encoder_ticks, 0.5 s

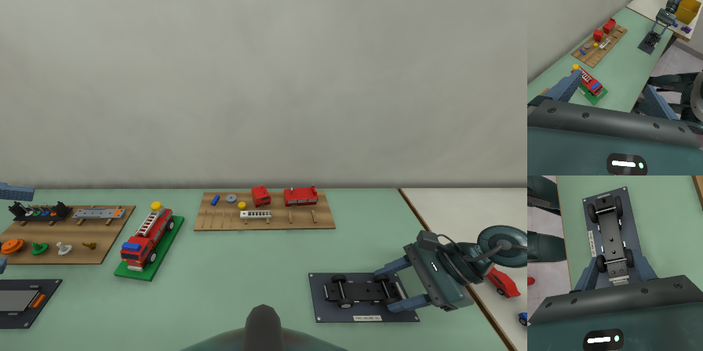R joints 19 87 -48 122 -69 49 -74, 307 -262 37, 1 61 -79, 100 0 2, 57. L joints -29 56 64 127 -57 91 -43, 290 335 278, 38 -73 -57, -90 -42 -6, 110. Torso joints 312. Base. Head 0 40. Camera 114 0 510, 77 0 -64, 0 -100 0
2266,3040,1504,3433,1258,2609,1201,57,1720,2681,2782,3494,1402,3082,1560,110,312,0,0,2048,2047,2502

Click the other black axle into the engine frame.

2266,3040,1505,3434,1255,2608,1204,69,1720,2681,2782,3494,1402,3082,1561,110,312,0,0,2048,2048,2502
